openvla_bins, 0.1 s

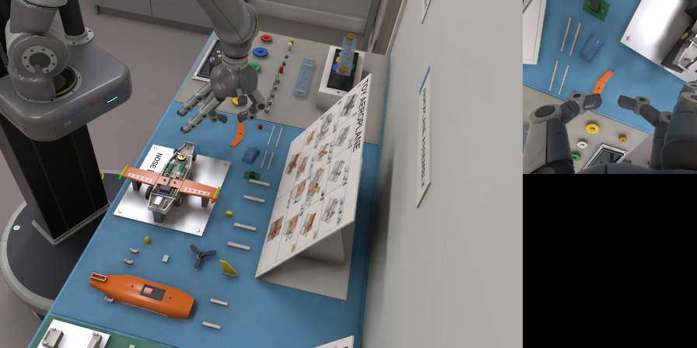R -74 -138 1216, -8 66 74, -98 9 -19, 24, tips 0 -25 158, 30 122 159, 0 23 160, -30 125 157. Base. Camera 887, 7 -66 -75

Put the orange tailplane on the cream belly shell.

132 129 135 126 142 144 41 128 128 128 128 128 128 128 128 128 128 128 128 128 128 128
